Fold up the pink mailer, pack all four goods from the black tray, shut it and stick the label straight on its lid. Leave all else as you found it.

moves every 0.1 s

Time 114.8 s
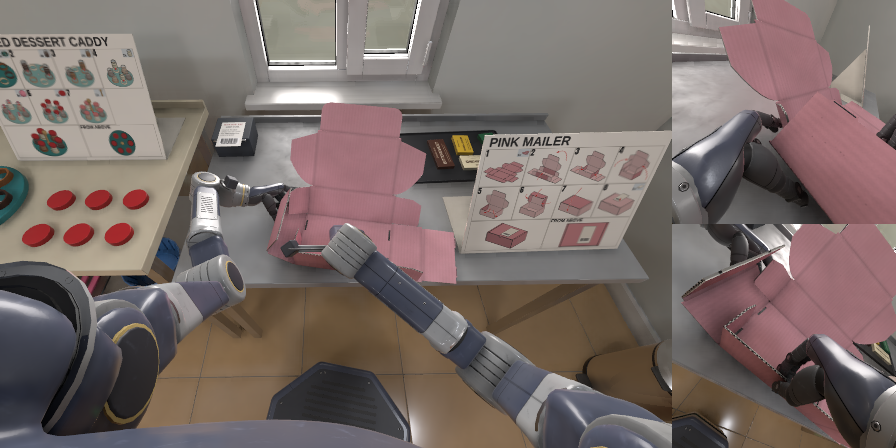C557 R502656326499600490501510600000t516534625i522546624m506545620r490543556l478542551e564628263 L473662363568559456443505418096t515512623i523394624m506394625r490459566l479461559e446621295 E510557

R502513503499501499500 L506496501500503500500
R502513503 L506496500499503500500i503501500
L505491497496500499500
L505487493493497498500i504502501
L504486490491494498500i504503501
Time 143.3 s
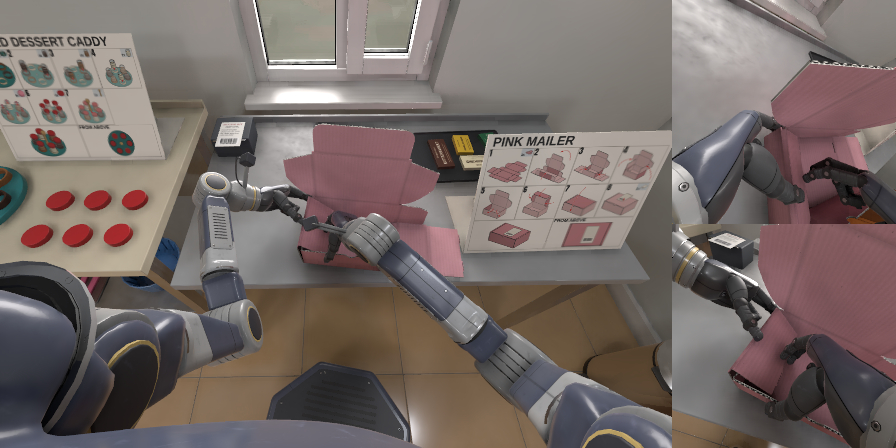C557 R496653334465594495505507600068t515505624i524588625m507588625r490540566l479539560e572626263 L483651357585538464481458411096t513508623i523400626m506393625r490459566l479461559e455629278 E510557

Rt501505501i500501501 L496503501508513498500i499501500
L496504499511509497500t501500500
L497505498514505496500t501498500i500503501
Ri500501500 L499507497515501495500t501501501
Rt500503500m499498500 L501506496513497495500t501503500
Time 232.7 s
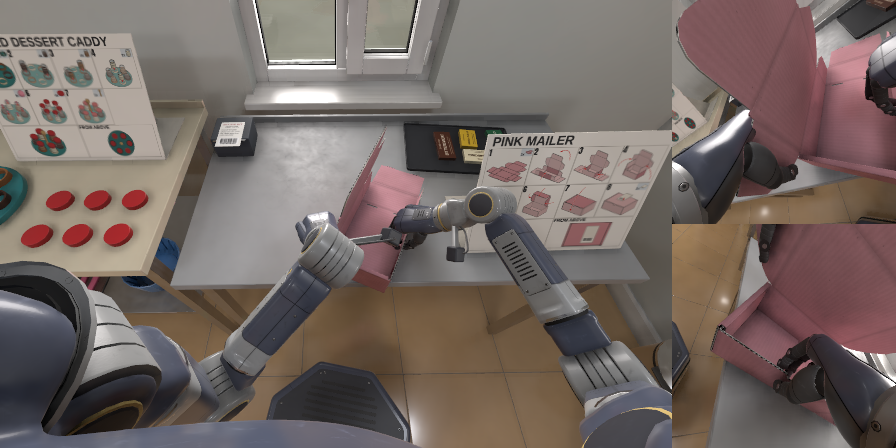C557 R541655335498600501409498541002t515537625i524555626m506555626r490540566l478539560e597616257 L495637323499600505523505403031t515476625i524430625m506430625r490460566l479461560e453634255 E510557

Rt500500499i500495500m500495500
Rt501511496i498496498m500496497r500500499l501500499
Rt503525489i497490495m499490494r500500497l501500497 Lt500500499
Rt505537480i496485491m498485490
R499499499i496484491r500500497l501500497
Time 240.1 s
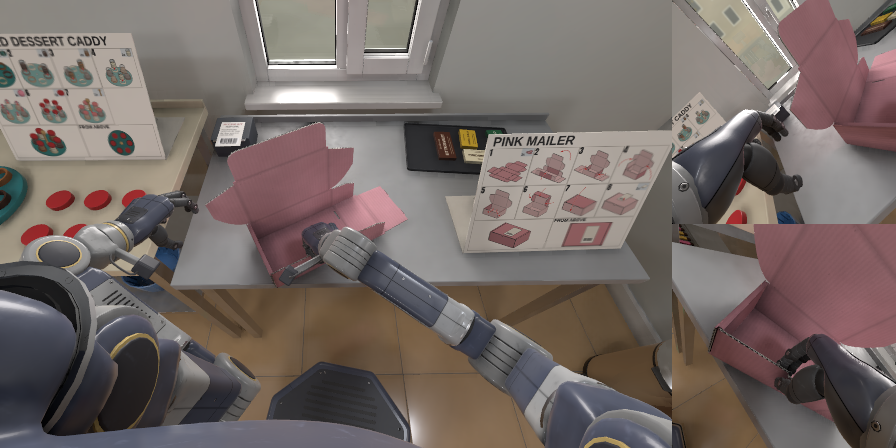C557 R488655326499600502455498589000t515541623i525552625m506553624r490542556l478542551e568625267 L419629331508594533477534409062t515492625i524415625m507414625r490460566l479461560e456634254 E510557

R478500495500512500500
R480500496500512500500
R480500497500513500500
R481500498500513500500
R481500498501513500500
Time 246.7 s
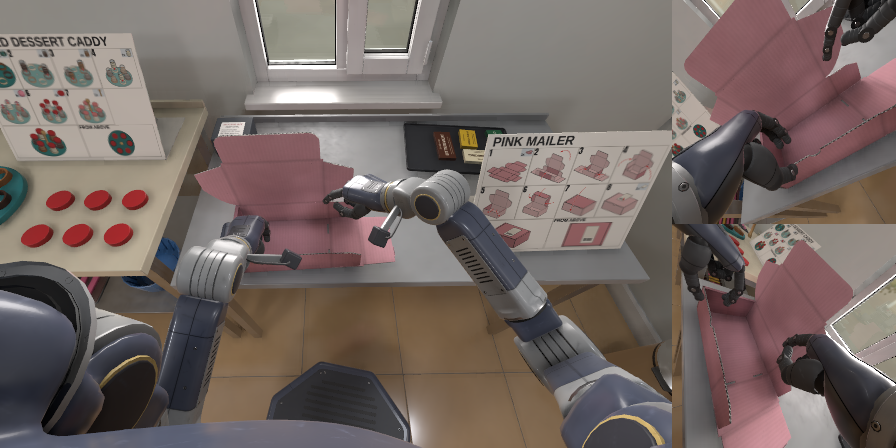C557 R509631340484598514426479564000t533579594i529610622m505540565r490538559l478537557e586619267 L461638322499599514507514401031t515476624i524430625m506430625r490460566l479461560e444628223 E510557

Rl500501497 L519509498494500499500t500492499i500503500m500503500r500500498l500500499
L523517498493500499500t500499500i500501500m500500501r500500499l499500500
L516526500495501500500t500492498i499504499m500504499r500500499l500500499
L507526500t500500501i500502500m500503500r500500501l500500501
L502520499t500495499i500503500m500503499r499500500l501500500
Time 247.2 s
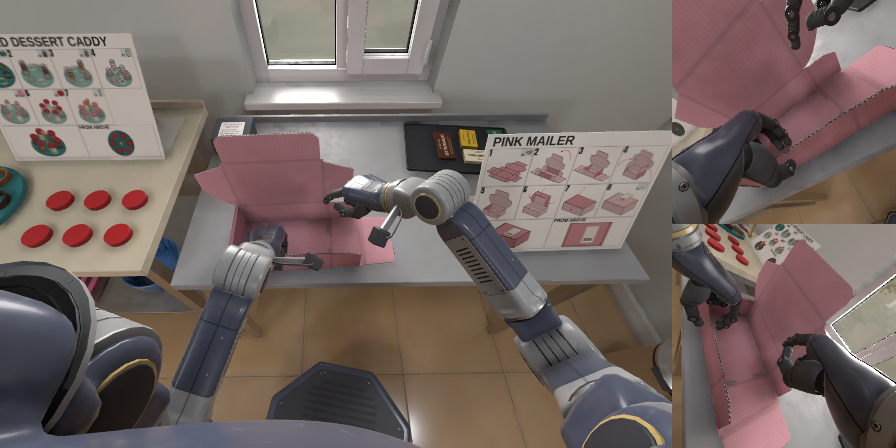C557 R509631340484598514426479564000t533578594i529610621m505540564r490538559l478538555e586619267 L469649322500600505506505400021t515470624i523434625m506434625r490460566l479461559e443629226 E510557

L500515499t501488497i500506499m499506498r500499498l500500498
L500514500t500499500i500499500m500501500r500500501l501500500
L500510500t500506502i500498501m500499502r500500501l500500501
Lm500497502
L500501499
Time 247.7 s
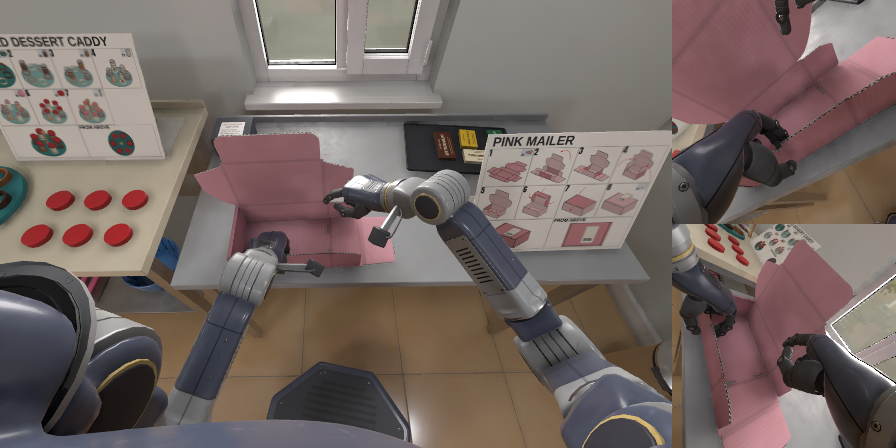C557 R509631340484598514426479564000t533578594i529610621m505540564r490538559l478538555e586619267 L469655322500600506506506400022t515471624i523434626m506435626r490460566l479461560e442628223 E510557

hold
Lt500494500i500506500m500505500
hold
Lt500494500i500506500m500506500
Lt500495500i500506500m500506500
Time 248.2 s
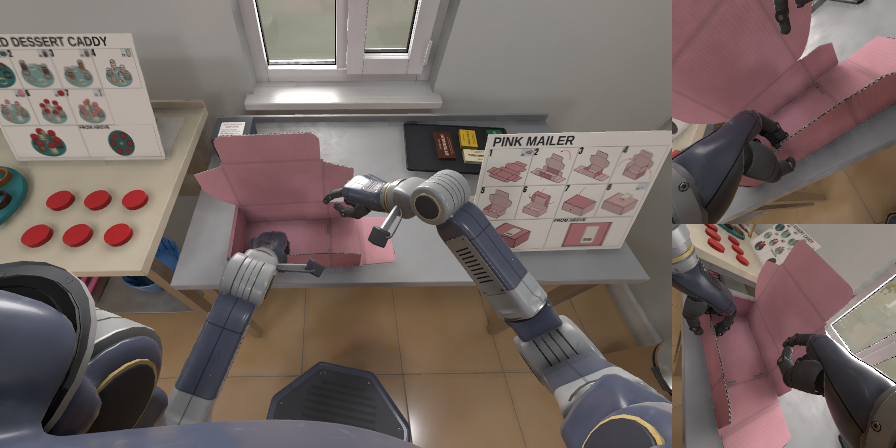C557 R509631340484598514426479564000t533578594i529610621m505540564r490538559l478538555e586619267 L469655322500600506506506400010t516465625i524440626m506440626r490460566l478461560e442628223 E510557

Lt499495500i500506500m500506500
Lt499495500i500507500m500506500
Lt500495499i500507499m500506499
Lt500499499i500503499m500501499
Lt502485494i498508496m500506496r500500499l500500499
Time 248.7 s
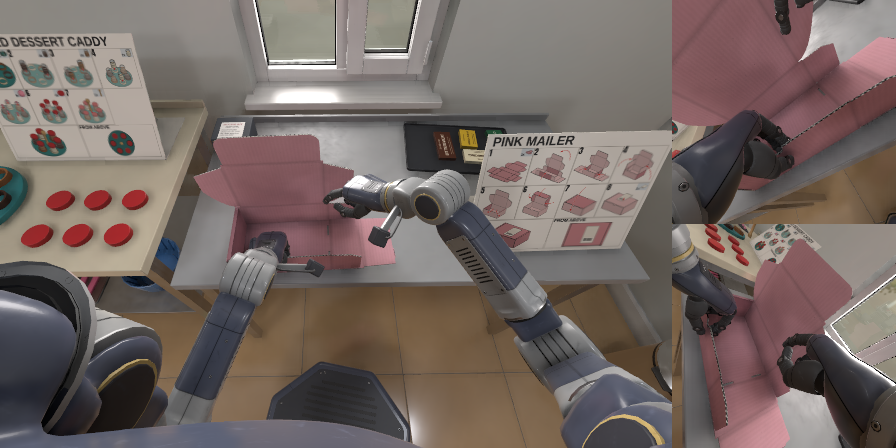C557 R509631340484598514426479564000t533578594i529610621m505540564r490538559l478538555e586619267 L469655322500600506506506400000t515462625i524447626m506446625r490460566l478461560e442628223 E510557

Lt504470486i496513494m499512493r500500497l501500497
L499501500499500500500t505463479i495518491m499517490
L499505501498500500500r500500497l501499497
L500508501498499500500t506465480i496519491r500500497l501500498
L500512500497500500500i494518491l500500498
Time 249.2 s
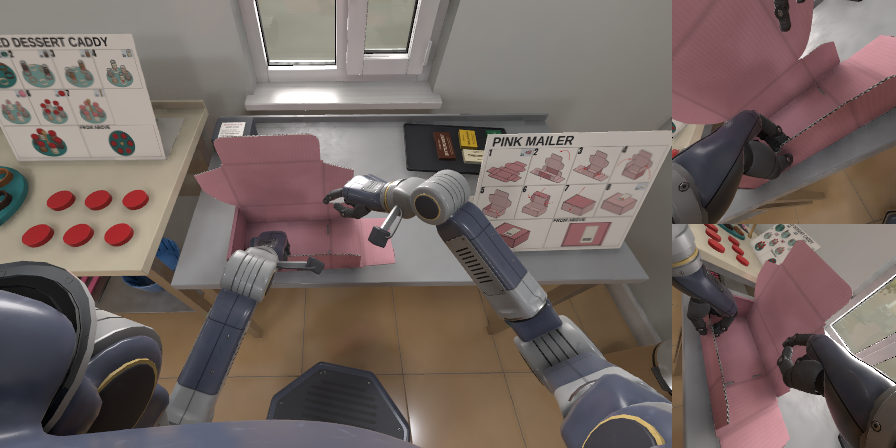C557 R509631340484598514426479564000t533578594i529610621m505540564r490538559l478538555e586619267 L469656323500600504507504400000t514459623i523448625m504447624r490460561l479460556e443629225 E510557

L499513500m500516491r500500497l500500498
L499513500
Lr500499497l500499498
hold
hold
R514509510499498500500e508497498 L500513499498500500500r500499498l500499498
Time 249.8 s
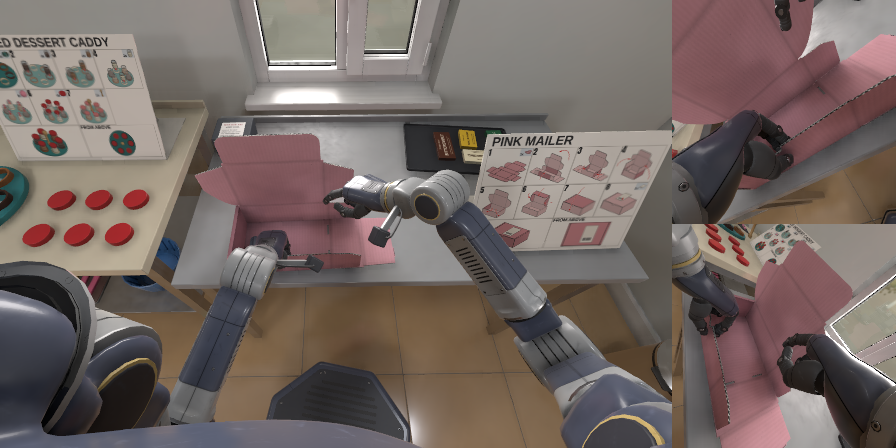C557 R509631340484598514426479564000t533578594i529610621m505540564r490538559l478538555e586619268 L468656324500600503507503400000t515460624i525448625m507448624r490459558l478459553e443629227 E510557

R527518518499496500500e512496496
R532520521500495500500
R531521521500495500500 Lr499498499
R530521521500495500500
R529521522500495500500
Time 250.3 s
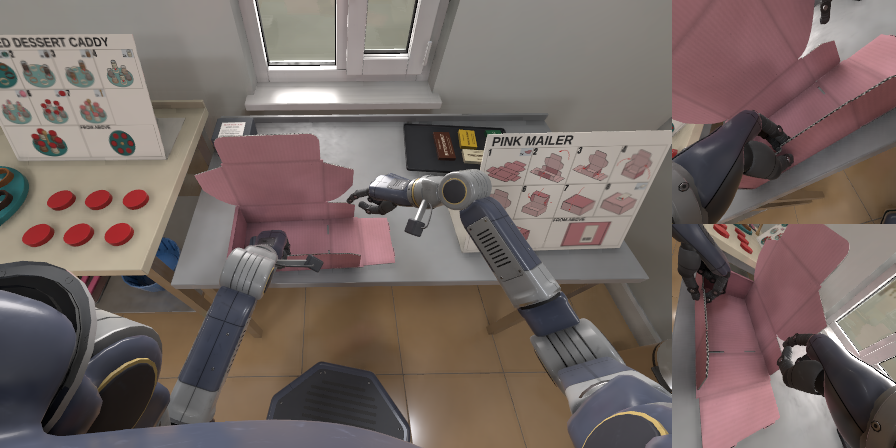C557 R525642351483598512421479558000t533578594i529610621m505540564r490538559l478538555e590617267 L468656324500600503507503400000t515460624i525448625m507448624r490457556l478458551e443629227 E510557

R522523525500495500500
R513525529500494500500
R505526531500492500500
R497525530500492500500
R484518518501494501500
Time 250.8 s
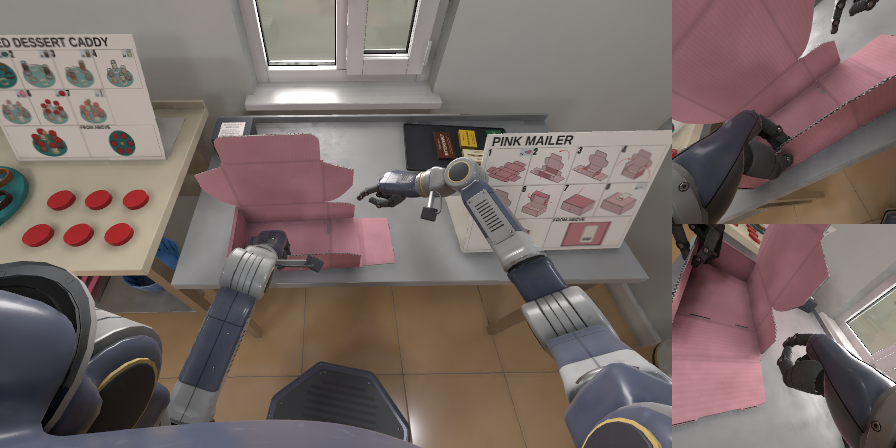C557 R531655366481598509414479547000t533578594i529610621m505540564r490538559l478538555e586611279 L468656324500600503507503400000t515460624i525448625m507448624r489457556l478458551e443629226 E510557

R475509503502497502500
R479504489
R488503480501500501500e505511483
R493502474501501501500e508514475
R493501469500502501500e506517471
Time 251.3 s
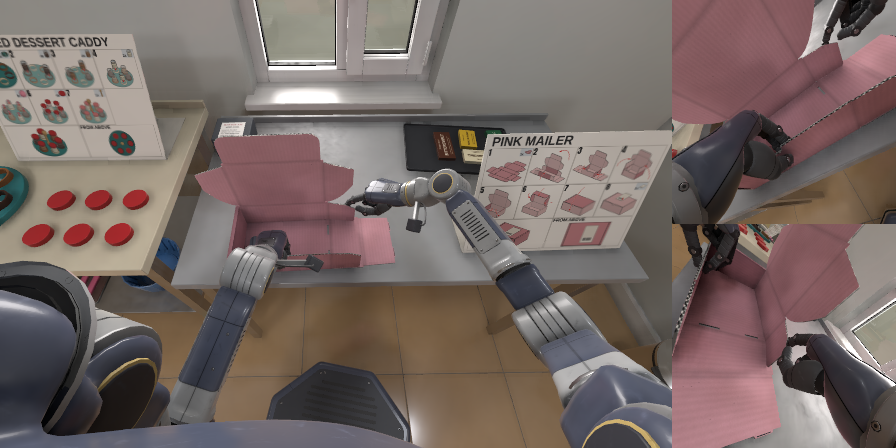C557 R522658359478597511414475544000t533578594i528610621m505540564r490538559l478538555e585616274 L468656324500600503507503400000t515460624i525449625m507448624r489457556l478458551e443629226 E510557

R487500470500502501500
R481500474500504500500
R475501478500509500500
R472501481500514501500i502500500
R471502487501516502500
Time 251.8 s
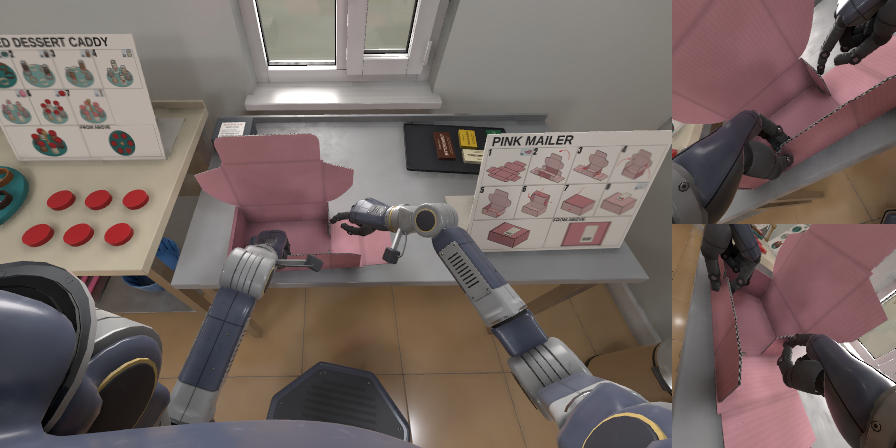C557 R511658345479597515422474557000t533578594i528609622m505540564r490538559l478538555e581625259 L468655324500600503507503400000t515460624i525449625m507448624r489457556l478458551e443629226 E510557

R471503494503516504500
R472504499505516504500
R475504502505517504500i501502499
R478504504504517503500
R480504505504517502500
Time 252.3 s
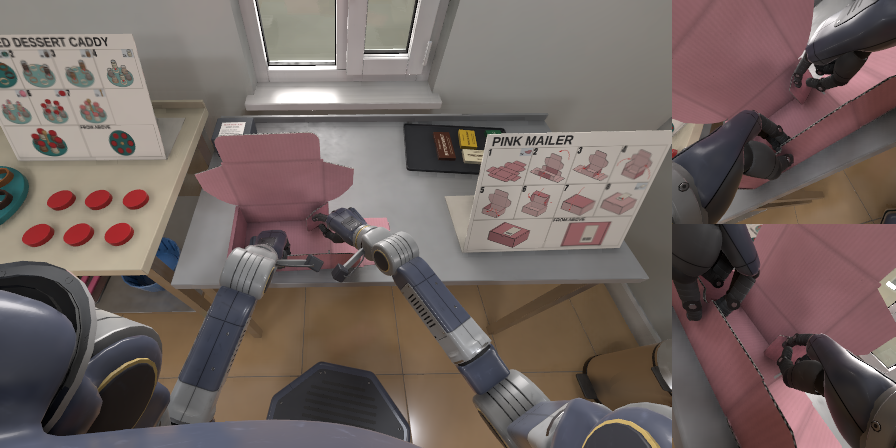C557 R497659345479593529446464576000t533578594i529609622m505540564r490538559l478538555e568632249 L468655324500600503507503400000t515460624i525448625m507448624r489457556l478458551e443629227 E510557

R483504507504517502500i501502499
R485504508504516502500
R489503509504511501500
R495501508i500502500
R505500503499496499500i499502500
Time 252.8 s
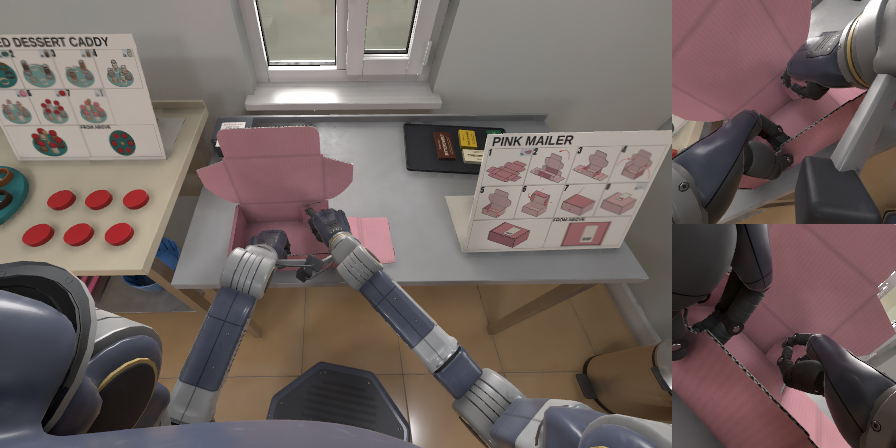C557 R490660348484591539465458584000t533578594i530607622m505540564r490538559l478538555e561632250 L469655324501600503507503400000t515460624i525448625m507448624r489457556l478458551e444629227 E510557

R513500498496488498500i499504499
R517499495496484498500i499503499
R518497494496483498500
R519497495496483497500e524493509
R521497497495483497500i500501499e527490514
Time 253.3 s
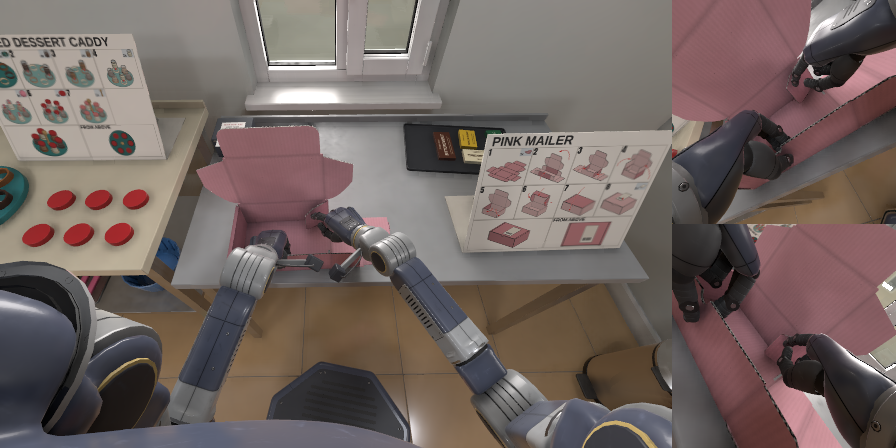C557 R498659345479594528442465573000t533578594i529612621m505540564r490538559l478538555e570631250 L469656324501600503507503400000t515460624i525448625m507448624r489457556l478458551e443629227 E510557

R525497500495484496500i500501499e528488518
R527497502495484496500i500499500
R529498506497484498500i500498501
R531497509500484501500
R534496501501488503500
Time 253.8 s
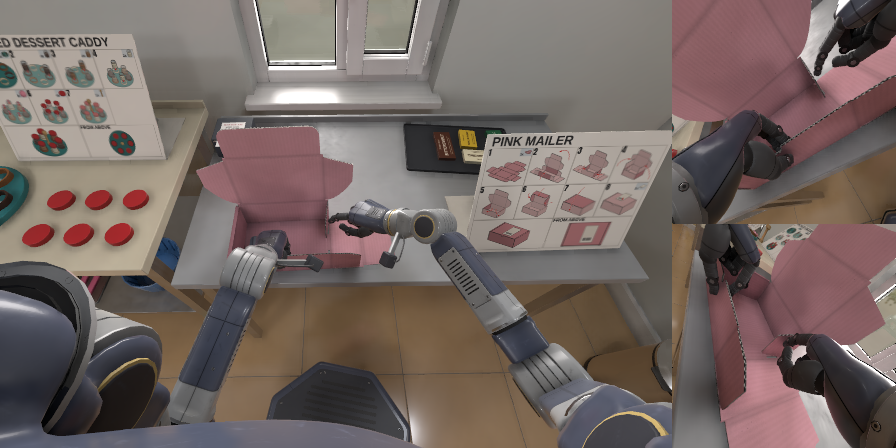C557 R513658346476596517421471554000t533578594i529610621m505540564r490538559l478538555e584624259 L468656324501600503507503400000t515460624i525448625m507448624r489457556l478458551e443629226 E510557

R536496490501492503500
R537497481501494503500
R536499475501496502500
R527503466501497502500e491511461
R516505460500497502500
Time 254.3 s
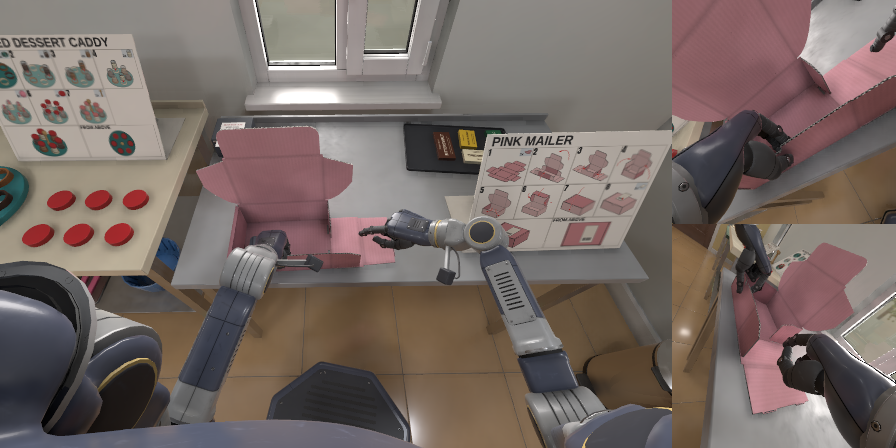C557 R532656334469593517418464544000t533578594i529610621m505540564r490538559l478538555e584628243 L468656324500600503507503400000t515460624i525448625m507448624r489457556l478458551e443629226 E510557

R509506461500497501500
R505507464500498501500e441516470
R496506472499498501500e424513485
R480504486e433504498
R472505499e476500500
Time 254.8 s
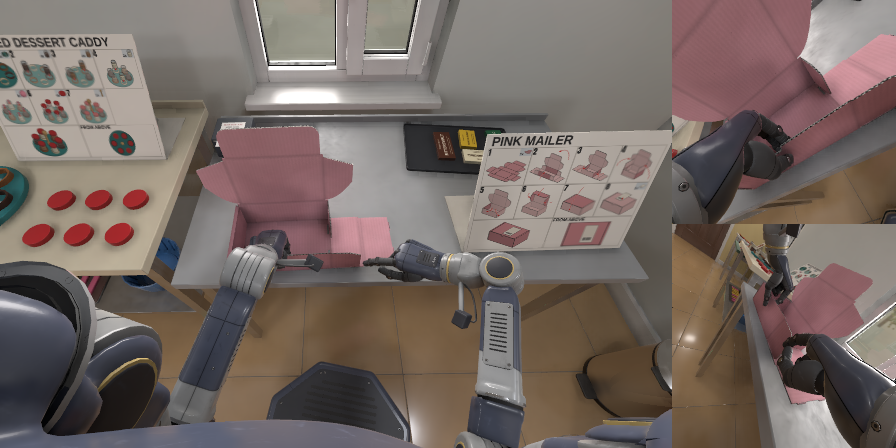C557 R531659318465592517417461540000t533578594i529610621m505540564r490538559l478538555e552634230 L468656324501600503507503400000t515460624i525448625m507448624r489457556l478458551e443629227 E510557

R477504511498498498500e536499502
R485503517498496498500e572495513
R491498527499495497500e575488533
R493497531499495497500e555483544
R487496531499494497500
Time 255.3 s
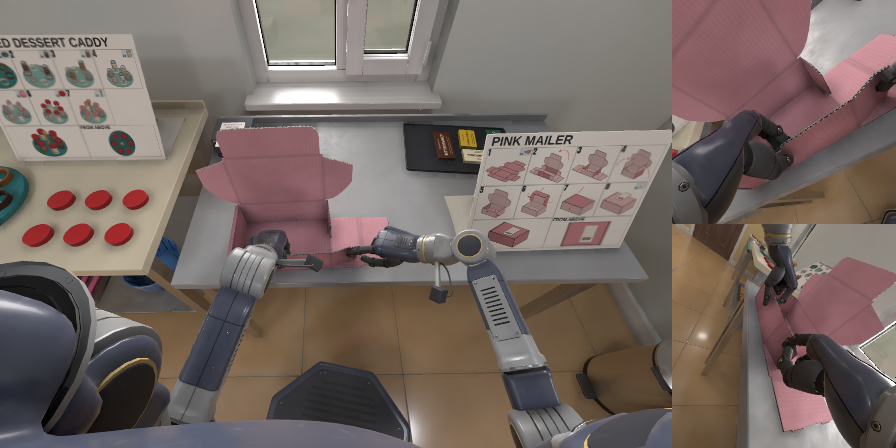C557 R523660328469594512412467535000t533578594i530609622m505540564r490538559l478538555e580629243 L468656324500600503507503400000t515460624i525448625m507448624r489457556l478458551e443629227 E510557

R479496529499492496500
R472496523499491496500
R469497516498491496500i499502499
R470499507493490499500i499503499
R473500501488490502500
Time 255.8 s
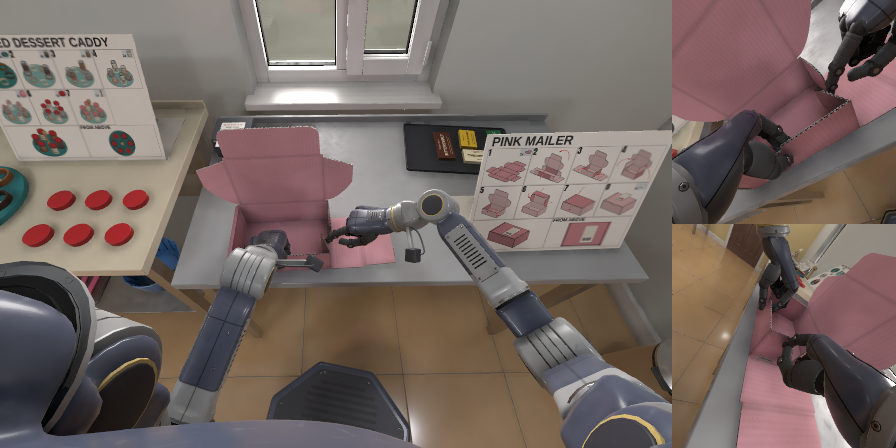C557 R509658338474597500405474520000t533578594i528608622m505540564r490538559l478538555e585619269 L468656324500600503507503400000t515460624i525448625m507448624r489457556l478458551e443629226 E510557

R478500496486490503500
R481501492486490503500i500503499
R485501489485490503500i501502499
R488501487486490502500
R492501488491493501500
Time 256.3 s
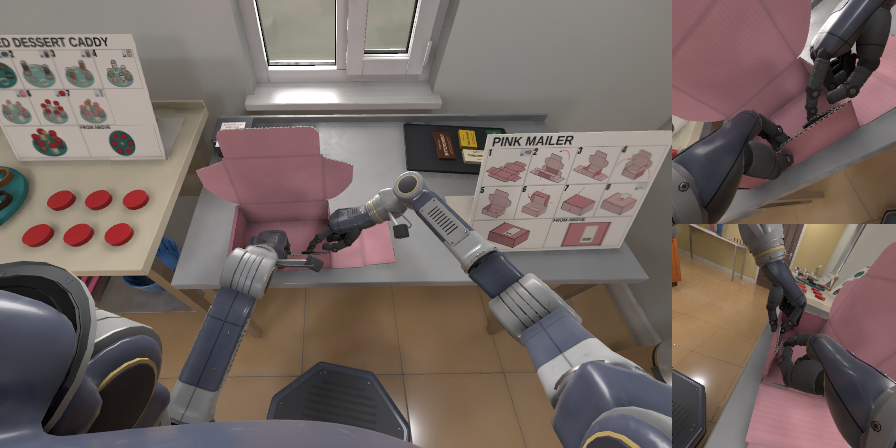C557 R499658331472591469404474509000t533578594i528611621m505540564r490538559l478538555e576613283 L468656324500600503507503400000t515460624i525448625m507448624r489457556l478458551e443629226 E510557

R496501490496497500500
hold
Ri503501499
R498502496i505501500
Ri505500500
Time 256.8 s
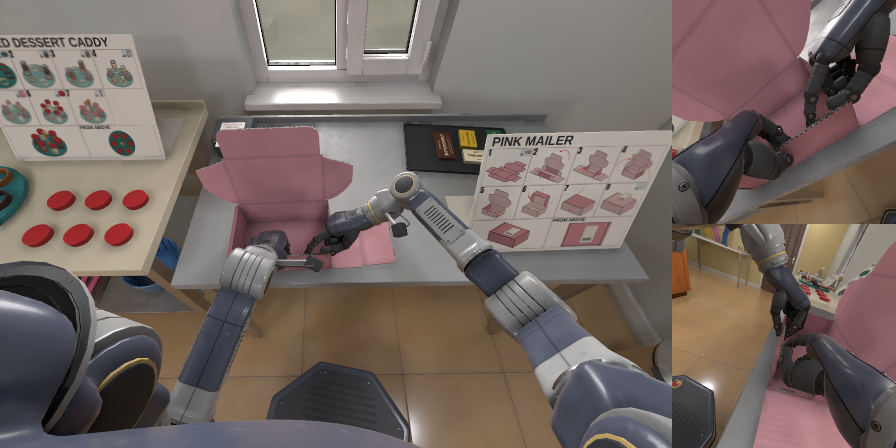C557 R499658329472589465404473509000t533578594i524611621m505540564r490538559l478538555e575613283 L468656324500600503507503400000t515460624i525449625m507448624r489457556l478458551e443629226 E510557

R500502498501499499500i506500500
R504501505506502499500i507500500e509501495
R510500512512507498500e515504488
R515499514515510497500i506499500
R516498511515511497500i504498500
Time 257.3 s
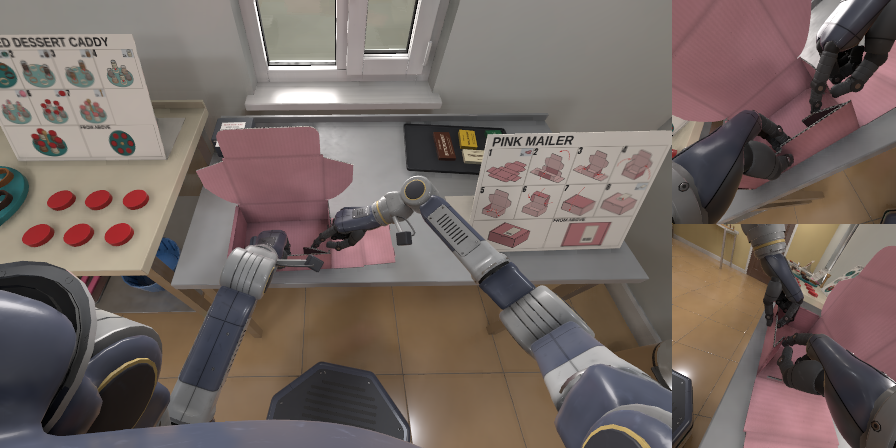C557 R504658335472595484405474515000t533578594i532610621m505540564r490538559l478538555e581615278 L469656324501600503507503400000t515460624i525449625m507448624r489457556l478458551e443629226 E510557

R517497506513513497500
R517496501512514497500
R517496498510515499500i499500500
R517496495507515500500i498500500 L500513498
R517495492504516502500i496501500e496516459
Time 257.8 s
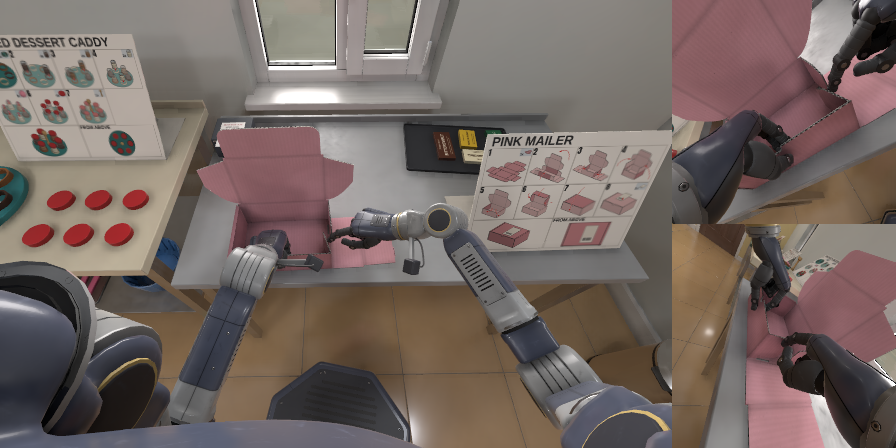C557 R513655335474596510412472537000t533578594i532609621m505540564r490538559l478538555e585624258 L469656324501600503507503400000t515460624i525448625m507448624r489457556l478458551e443629227 E510557

R517494490501516505500
R518491490496514507500
R520489491491513508500i499500500
R521488492489512509500
R521488494490512510500
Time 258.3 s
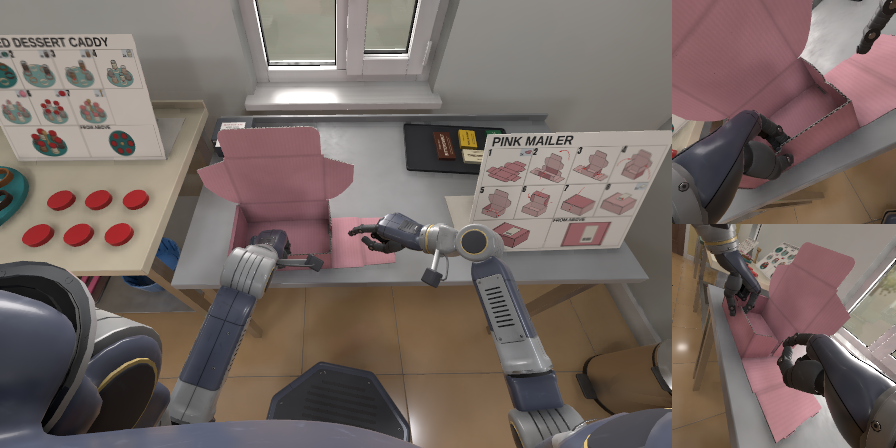C557 R524649330462592508430466563000t533578594i529610621m505540564r490538559l478538555e579630240 L469656324501600503507503400000t515460624i525448625m507448624r489457556l478458551e443629227 E510557

R520489501491512511500
R519490508492512511500
R519491513492512511500
R519491516493512512500
R518491516494512512500
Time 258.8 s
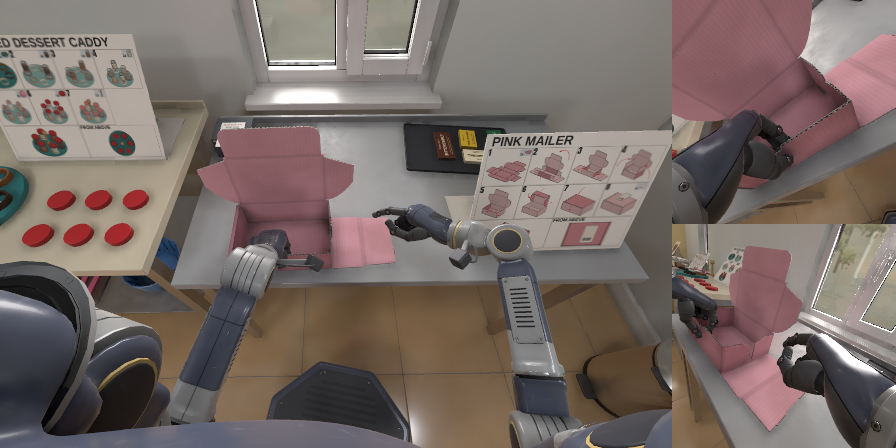C557 R534643335443582506456463582000t533578594i529610621m505540564r490538559l478538555e577631238 L469656324501600504507503400000t515460624i525448625m507448624r489457556l478458551e443629227 E510557

R518491516494512512500
R518491517493512512500
R517492516493511511500
R510495510496507506500
hold
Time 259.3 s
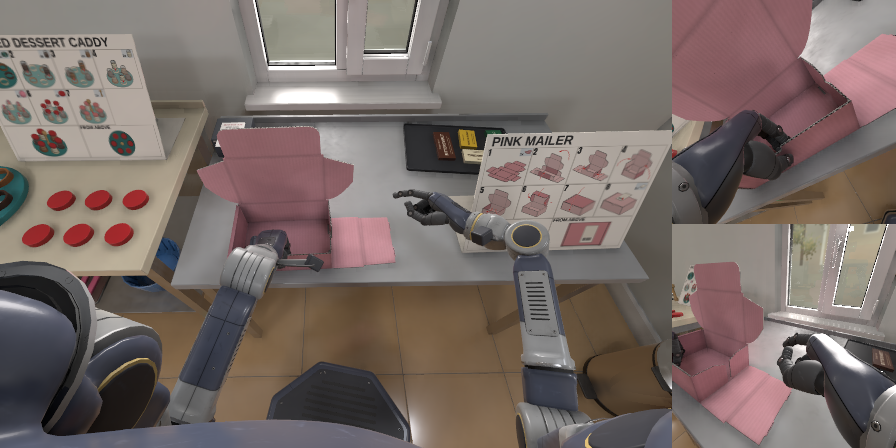C557 R542639342431572509477466591000t533578594i529610621m505540564r490538559l478538555e580630240 L468656324500600503507503400000t515460624i525448625m507448624r489457556l478458551e443629227 E510557

hold
R499500500
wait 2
R499501501
R499501502
hold
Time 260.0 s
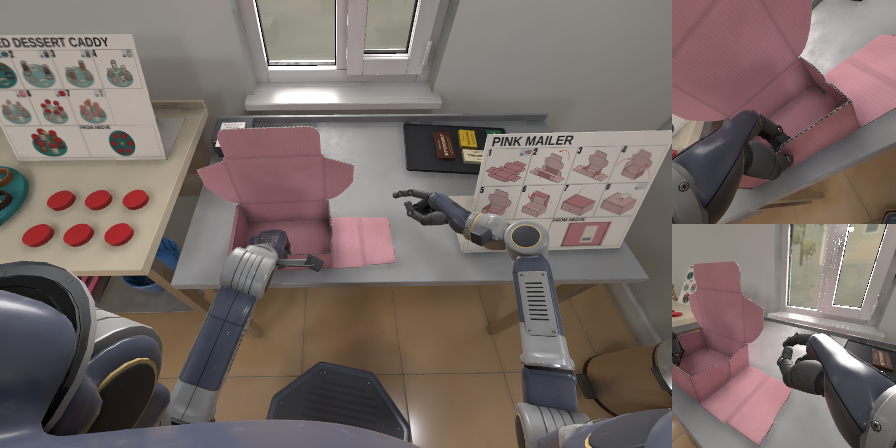C557 R542639342431572509477466591000t533578594i529610621m505540564r490538559l478538555e580630240 L469656324501600504507503400000t515460624i525448625m507448624r489457556l478458551e443629227 E510557

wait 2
Rt500498502
Rt499485516i498499502m500499512r500500501
Rt494456530i496497502m500510540r500500502l500500501
Rt487430528i495495503m500541556r500500503l501501502
Rt486429513m502564545r500502506l501501503
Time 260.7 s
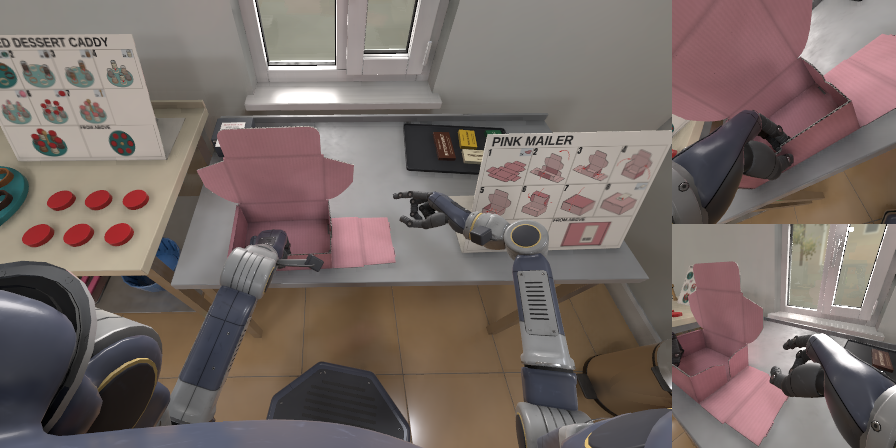C557 R542639342431572510477466591026t527538624i525607623m505550606r490538560l478538556e580630240 L469656324501600504507503400000t515460624i525448625m507448624r489457556l478458551e443629227 E510557

Rt488452500m501555520l501500502
Rt493476495m500528502l500500502
Rm500510499
Rt499496499r500501501
Rl501501501
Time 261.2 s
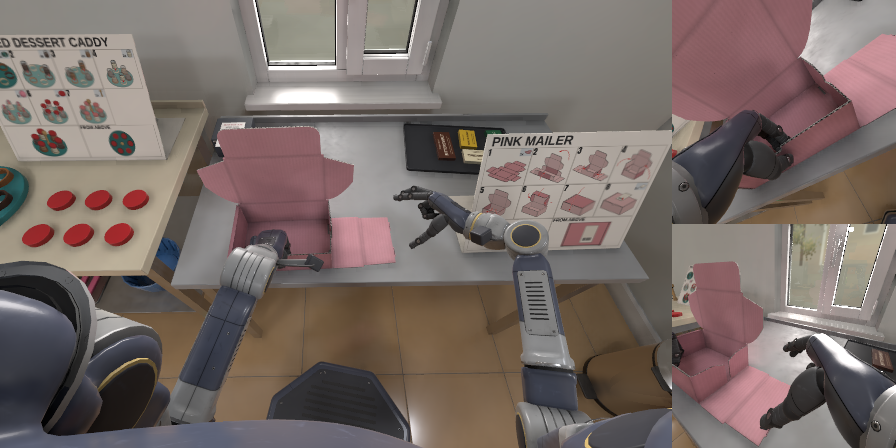C557 R542639342431572510477466591096t515488623i524605624m506606625r490540566l478538559e580630240 L469656324501600504507503400000t515460624i525448625m507448624r489457556l478458551e443629227 E510557

hold
hold
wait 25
R504504512500507504500e500500499 L500501499496500500500
R508509521499513507500 L499488502494501500500
R506518518499510506500 L499478509494501500500
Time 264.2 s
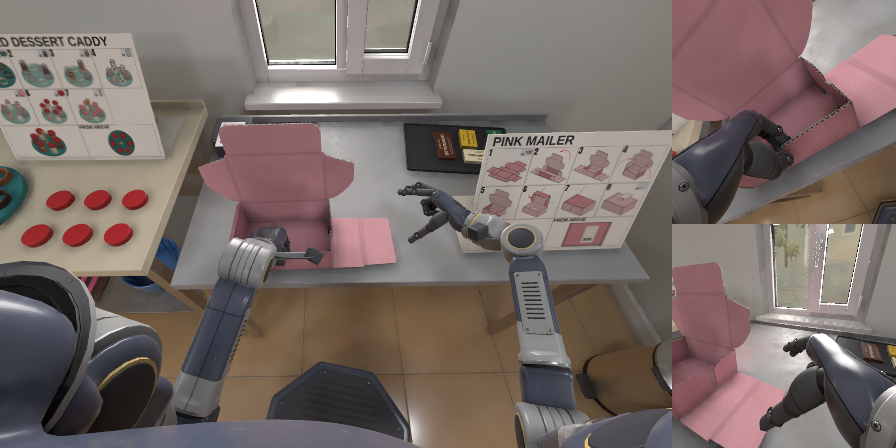C557 R544641348428568517490466594096t515488623i524605624m506606625r490541566l479539559e580630239 L468652324501600498506498400000t515460624i525448625m507448624r489457556l478458551e445630230 E510557

R501525510500506503500 L499473513493500500500
R499531504500503501500 L499474515492500500500
R497531501 L499477515492500500500
R498520500 L499486510495500499500m498517489
L499495503
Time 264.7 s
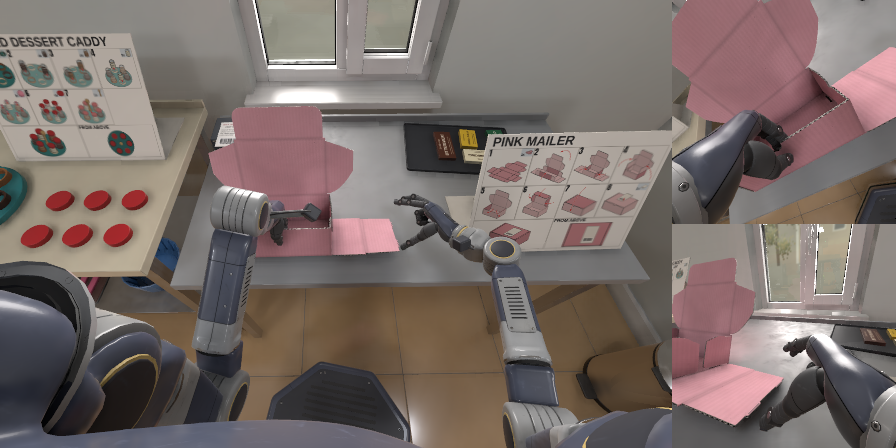C557 R543655350428566519494466594096t515488623i524605624m506606625r490541566l479539559e576631239 L468641330501599485506485401000t515459623i525448625m506447625r489457556l478458551e452634253 E510557

hold
hold
hold
hold
hold
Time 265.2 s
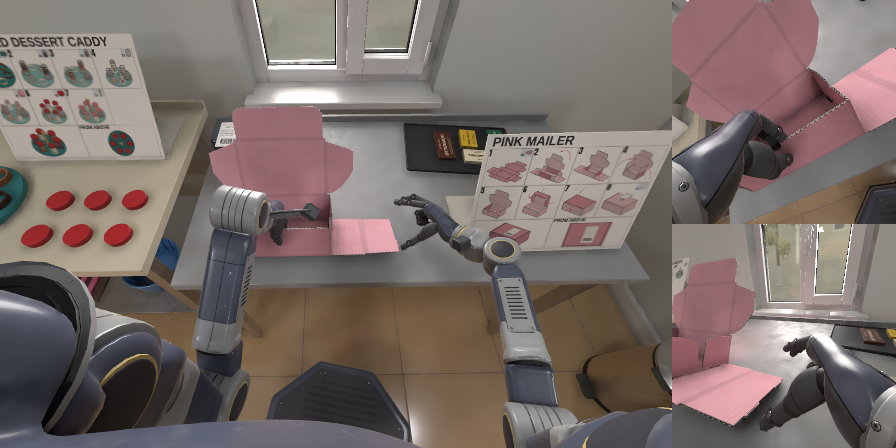C557 R543655350428566519494466594096t515488623i524605624m506606625r490541566l479539559e576631239 L468641331501599485506485401000t515459623i525448625m506447625r489457556l478458551e452634253 E510557

R500499498
R500499498
hold
hold
hold
hold
Lt505466481
hold
hold
hold
hold
hold
hold
hold
hold
Lm499518488
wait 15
